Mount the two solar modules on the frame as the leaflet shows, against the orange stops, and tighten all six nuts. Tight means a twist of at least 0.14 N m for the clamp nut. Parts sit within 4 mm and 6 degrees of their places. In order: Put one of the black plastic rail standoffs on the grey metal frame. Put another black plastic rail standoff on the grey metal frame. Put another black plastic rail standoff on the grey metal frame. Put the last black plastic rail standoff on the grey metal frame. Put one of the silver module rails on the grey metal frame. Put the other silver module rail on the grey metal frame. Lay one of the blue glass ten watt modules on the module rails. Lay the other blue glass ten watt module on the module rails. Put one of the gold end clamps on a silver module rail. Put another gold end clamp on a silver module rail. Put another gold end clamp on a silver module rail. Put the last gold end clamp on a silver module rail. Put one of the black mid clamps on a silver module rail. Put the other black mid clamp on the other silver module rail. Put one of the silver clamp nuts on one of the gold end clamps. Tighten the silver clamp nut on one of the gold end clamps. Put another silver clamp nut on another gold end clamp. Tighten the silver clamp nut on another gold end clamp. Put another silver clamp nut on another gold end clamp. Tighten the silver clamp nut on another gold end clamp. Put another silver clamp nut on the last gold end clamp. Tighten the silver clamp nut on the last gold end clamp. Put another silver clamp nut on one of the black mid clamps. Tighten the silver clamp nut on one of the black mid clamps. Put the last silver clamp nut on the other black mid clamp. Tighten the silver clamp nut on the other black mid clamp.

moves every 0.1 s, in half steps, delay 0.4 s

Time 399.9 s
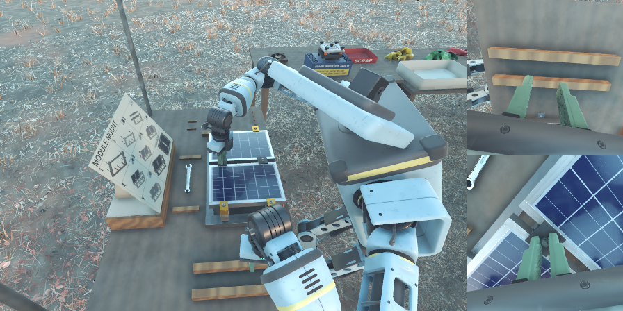C544 R490684430499600500550501587012e538615490 L521670314500600500401500510034e559640251

hold
R500500500500502500510
R500500500500502500509
hold
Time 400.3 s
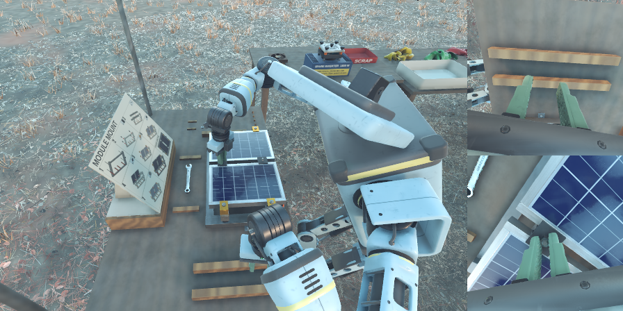C544 R490684430499600500558501582012e538615490 L521670314500600500401500510034e559640251

hold
R500496502
R496478508
R491462523500496502506
